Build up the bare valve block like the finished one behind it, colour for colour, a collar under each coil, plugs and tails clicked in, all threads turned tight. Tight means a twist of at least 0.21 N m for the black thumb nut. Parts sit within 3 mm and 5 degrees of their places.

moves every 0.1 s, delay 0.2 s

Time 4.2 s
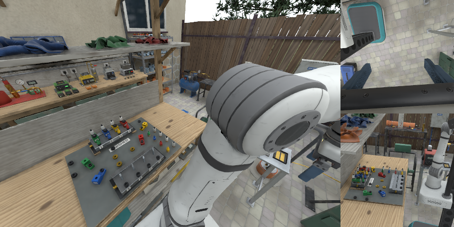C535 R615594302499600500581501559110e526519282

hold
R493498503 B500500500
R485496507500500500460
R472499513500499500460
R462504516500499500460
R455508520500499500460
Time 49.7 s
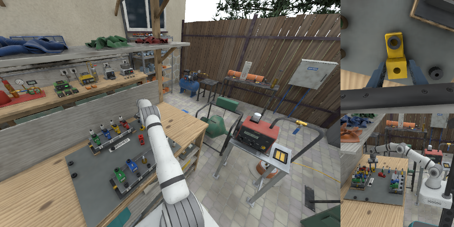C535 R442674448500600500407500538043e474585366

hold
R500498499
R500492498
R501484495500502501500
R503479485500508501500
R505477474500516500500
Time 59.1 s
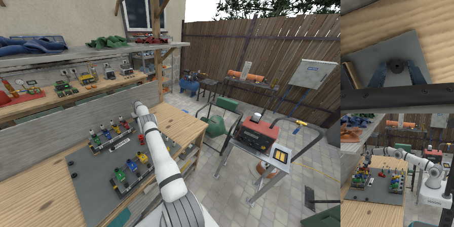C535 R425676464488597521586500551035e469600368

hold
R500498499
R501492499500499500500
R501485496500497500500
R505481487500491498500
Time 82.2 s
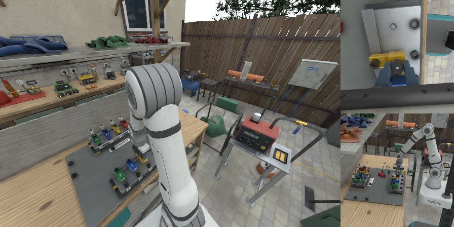C535 R458654354500600499554499416026e490523305

R500500500500562500500
R500500500500563500500
R500500500500559500510
R500500500500538500509
hold
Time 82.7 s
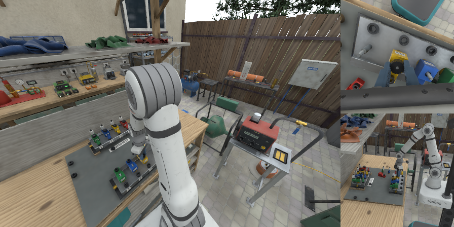C535 R458655354500600500448500415026e490523305

hold
R500500500500496500500
R500500500500475500500
R500500500500452500500
R500500500500440500500
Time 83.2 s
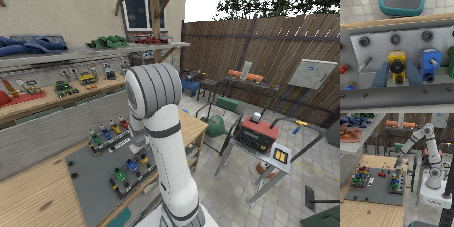C535 R458655354500600500431500428035e490523305

R500500500500438500500
R500500500500438500500
R500500500500438500500
R500500500500437500500
R500499500500437500500
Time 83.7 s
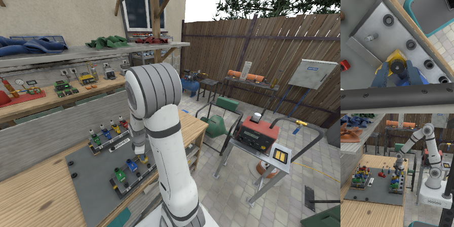C535 R458655354500600500534500406035e490523305

R500499499500438500500
R500500499500438500500
R500500500500437500500
R500500500500437500500
R500500500500438500500
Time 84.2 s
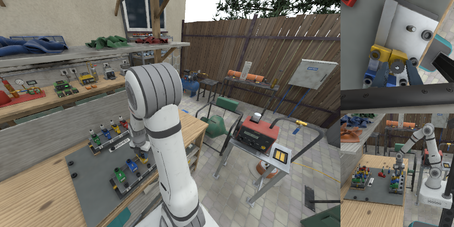C535 R458655353500600500598500478035e490523305

R500500500500438500500
R500500500500438500500
R500500500500437500500
R501500500501437500500
R500500500501438500500
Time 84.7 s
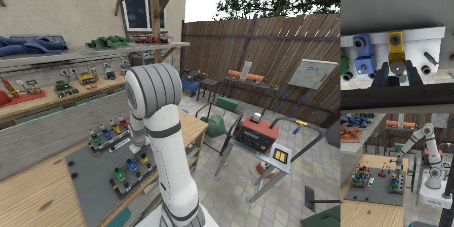C535 R458655353500600499562501578035e490523305

R500499500500438500500
R500499500500438499500
R500500500500437500500
R500500500500437500500
R500500500500438500500
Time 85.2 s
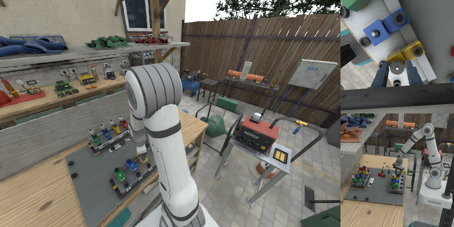C535 R458655354500600499456501590035e490523305

R500500500501438500500
R500500500500438500500
R500500500500442500484
R500500500500462500500
hold
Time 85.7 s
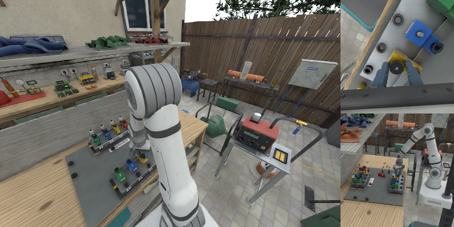C535 R458655354501600499401501489035e490523306

hold
hold
R499499500500500501500
hold
R499499500500500500490
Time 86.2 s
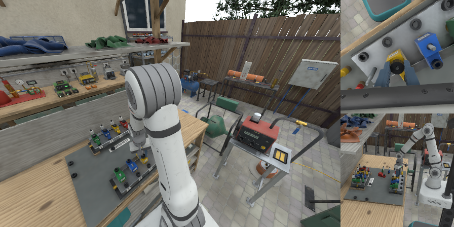C535 R458655354500600500406500466026e490523305

hold
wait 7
R499499500500526500500
R499499500500550500500
R499499500500562500500
R499499500500563500500
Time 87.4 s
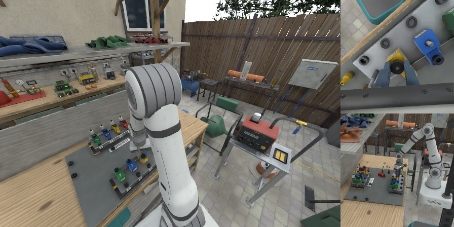C535 R458655354500600499400500499026e490523305

R499499500500564500500
R499499500500564500500
R499499500500563500500
R499499500500563500500
R499499500500564500500
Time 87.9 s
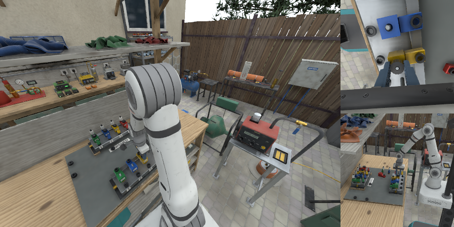C535 R458655354500600500455500589026e490523305

R499499500500564500500
R499499500500563500500
R499499500500563500500
R499499500500564501500
R499500500500564501500
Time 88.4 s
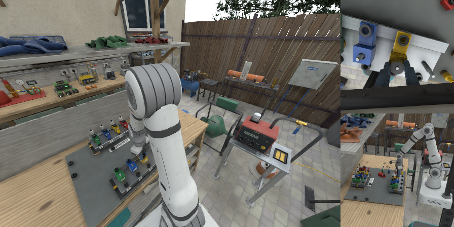C535 R458655353501600500561500579026e490523305

R499500500500563500500
R499500500500563500500
R499500500500563500500
R499500500500563500500
R499500500500563501500
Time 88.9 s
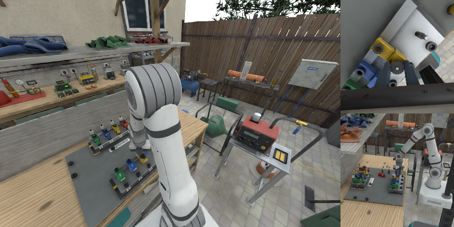C535 R458655353501600500599499490026e490523305

R499500500500563500500
R499500500500563500500
R499500500500563500500
R500500500500563500500
R500500500500562500500
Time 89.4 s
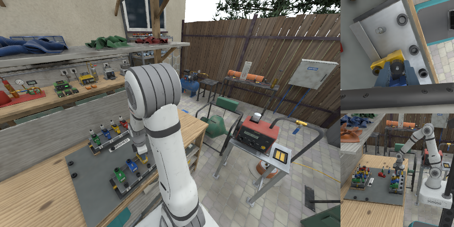C535 R458655354500600499523499403026e490523306

R500500500500562500500
R500500500500559500510
R500500500500538500509
R500499500500515500500
hold
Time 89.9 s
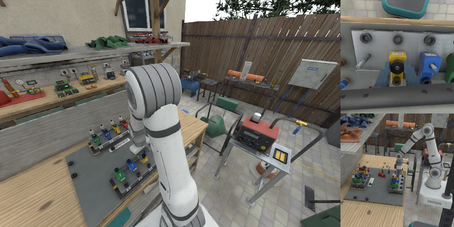C535 R458655354500600499434500425028e490523306

R500500500500496500500
R500500500500476500500
R500500500500454500500
R500500500500442500500
R500500500500440500500
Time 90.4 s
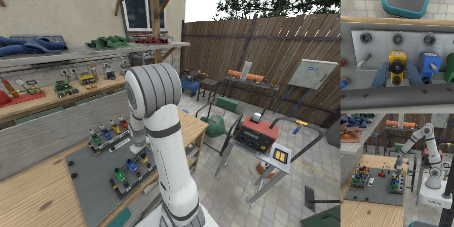C535 R458655354500600499456500410035e490523306

R500500500500439500500
R500499500500439500500
R500500499500440500500
R500500500500440500500
R500500500500440500500
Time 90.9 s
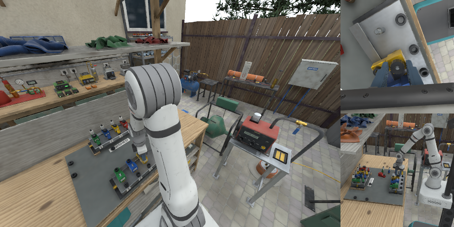C535 R458655354501600500559499419035e490523306

R500500500500440500500
R500500500500440500500
R500500500500439500500
R500499500500439500500
R500499500500440500500
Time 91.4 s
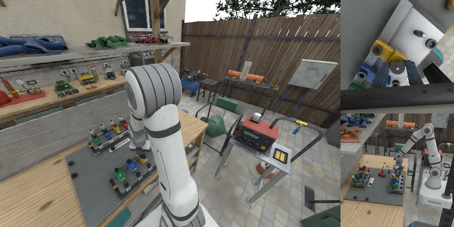C535 R458655354500600500599500515035e490523306

R500500500500440500500
R500500500500444500484
R500500500500464500500
R500500500500486500500
hold
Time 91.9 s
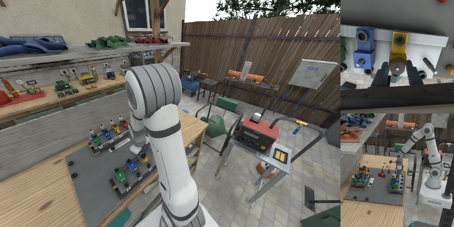C535 R458655354500600499546501589029e490523306

hold
hold
hold
R500500499500500500490
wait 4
R500500500500519500500
R500500500500538500500
R500500499500547500500
R500500499500547500500
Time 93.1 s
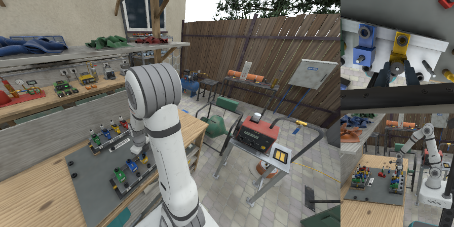C535 R458655354500600499552501585027e490523305

R500500499500548500500
R500500499500548500500
R500500499499548500500
R500500499499546500500
R499500499500539500500
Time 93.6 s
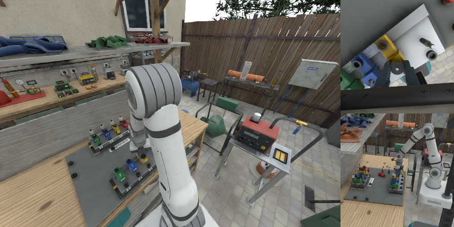C535 R458655354500600500600500509027e490523305

R499500499500532500500
R499500499500528500500
R499500499499527500500
R499500499499526500500
R499500499500526500500
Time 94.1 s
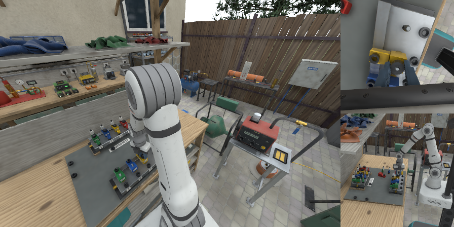C535 R458655354500600500588500452027e490523305

R499500499500526500500
R499500499500527500500
R499500499500527500500
R499500499500526500500
R499500499500520500500
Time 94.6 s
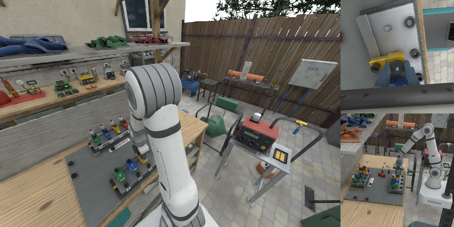C535 R459655354500600500552500415027e490523305

R498500500500513501500
R499500500500510501500
R499500500500510500500
R500500500500510500500
R500500500500509500500
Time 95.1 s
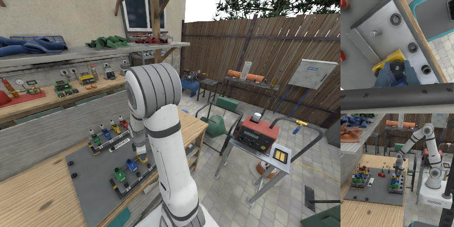C535 R458655354500600500526500404027e490523306

R500500500500509500500
R500500500500509500500
R500500500500510500500
R500500500500510500500
R500500500500509500500
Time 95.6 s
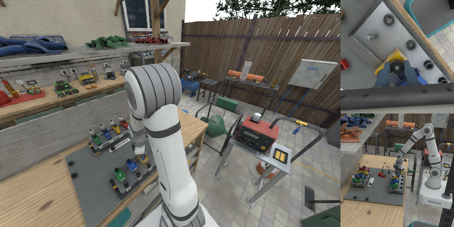C535 R458655354500600500510500401026e490523306

R500500500500510500500
R500500500500516500500
R500500500500522500500
R500500500500500500500
hold
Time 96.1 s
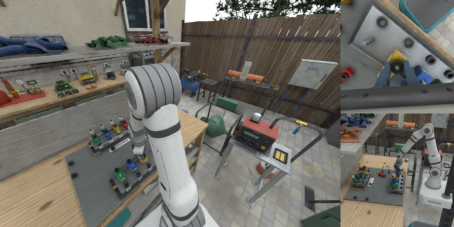C535 R458655354500600500488500401025e490523306

hold
R500500500500499500504
R500500500500499500500
R500500500500499500512
hold
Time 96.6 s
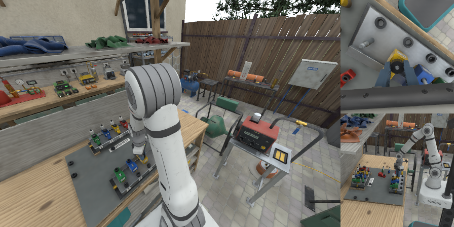C535 R458655354500600500491500400025e490523306

hold
R500494500
R500485500
R497477501
R493474503500499501519
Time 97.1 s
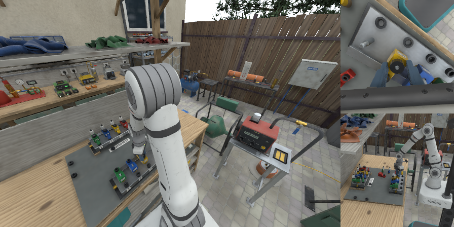C535 R458654353500600499492500400037e490523305

R483478508500491500500
R473485512500480500500
R467493514500468500500
R466498515500458500500
R469500514500452500500
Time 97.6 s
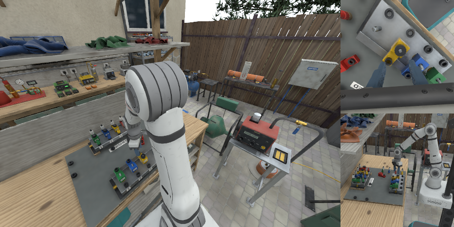C535 R452643357500600500506500400051e492522301

R471501513500450500500
R474501512501449501500
R475501512503450501500
R475500512505451502500
R475501512507452503500
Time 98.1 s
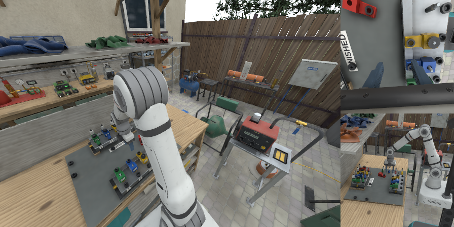C535 R436643364500600500578500438056e483526308

R474500512509453504500
R474500512512455504500
R474500513514458504500
R473500514516461505500
R471501515519465506500
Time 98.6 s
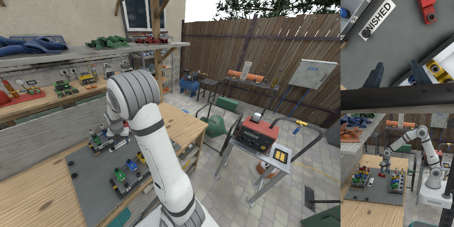C535 R422644370491599510598507519056e478528310

R469503516521471507500
R466506516521479510500
R464510517520488514500
R466516517518495517500
R469523516516499519500
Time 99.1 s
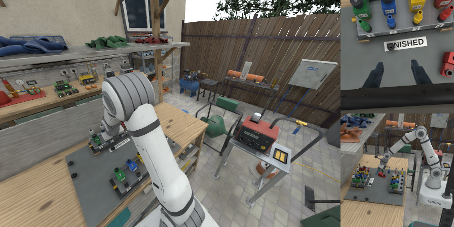C535 R405646379465587534569500572056e473531313

R475529512514500517500
R483533507510500513500
R491531504507500509500
R497526502
R500522500501500502500
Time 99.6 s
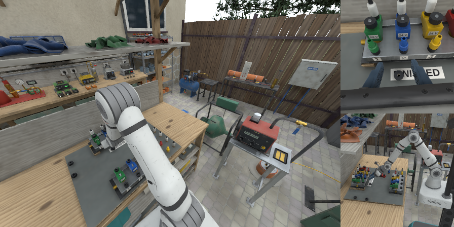C535 R392659386444565552568500574056e460543323

R500520499
R500519499
R500517500
R501511500
R501505500
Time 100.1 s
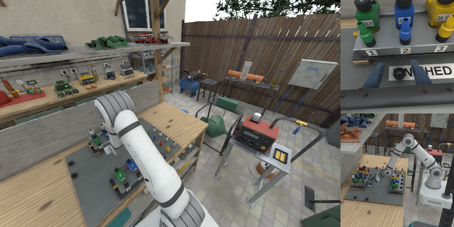C535 R391670386442562553568500574056e455549327

hold
hold
R500499500498500497500
R500498500495501494500
R500497499492501491500
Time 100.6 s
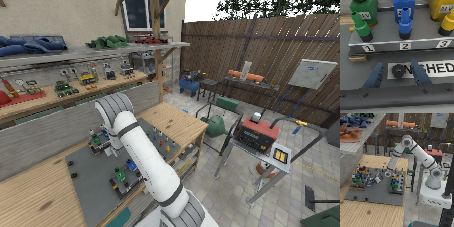C535 R392673386442562553568500574056e454551329

R501498499490500489500
R501497500489500488500
R502497499488501487488
R502497498487501487500
R502497498487500486500
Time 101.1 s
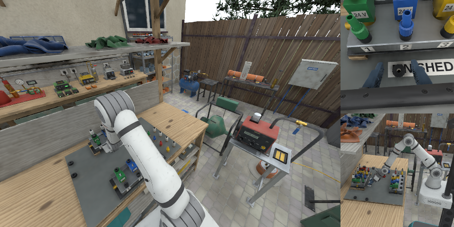C535 R392671386455579542568500573056e456547326

R502497499487501486500
R502498498487501485500
R502499498487500486500
R503499498487500487500
R503498498488501488500
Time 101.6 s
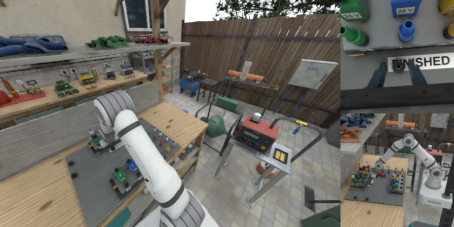C535 R393670385478595522569500572044e454550328

R502499498489501488500
R501500498491500490500
R501501498493500492500
R501500499496500496500
hold
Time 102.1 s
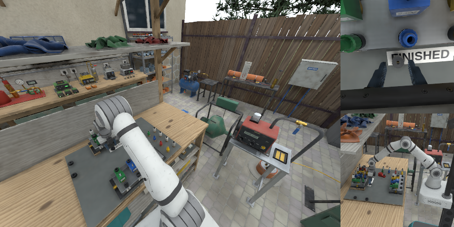C535 R394670384497600503570500572044e450557332

hold
hold
R501507500
R501514501500500499500
R501518501
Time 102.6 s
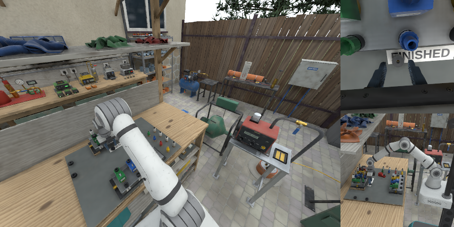C535 R394670384500600500570500572044e450557332

R500515501
R500508500
hold
R500500500
hold
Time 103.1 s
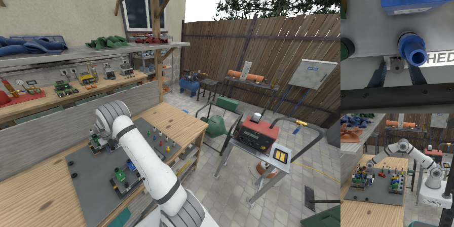C535 R394676384500600500570500572044e448561334

R501500499500500500473
hold
R500499500
hold
hold
hold
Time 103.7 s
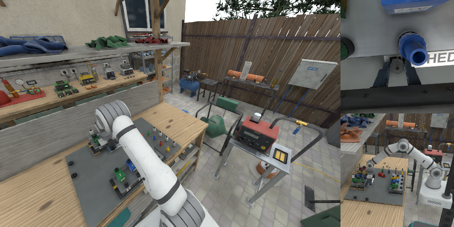C535 R394676384500600500570500572027e448561334

R500498500
R500490500
R501481499500499500500
R504477496500494500500
R509476492500486500500
R518475485500471500500
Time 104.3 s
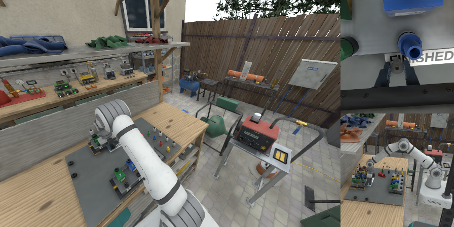C535 R394671384500600500569500573026e450557332

R527474477500458500500
R533475472500449499500
R534477471500445499500
R535481471499444499500
R535482471499444499500
